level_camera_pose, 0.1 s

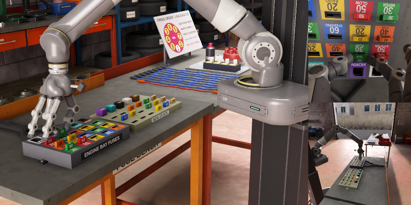R -305 507 1420, -1 100 -8, -54 -7 -84, 25, tips 0 -25 175, 30 98 175, 0 23 178, -30 99 175. Base. Camera 563, 0 29 96, 100 2 0
R424627605499600492446493416025t500500500i500500500m500500500r500500500 B500500500

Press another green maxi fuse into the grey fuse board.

R424629605499600492446493416010t500509497m500486495
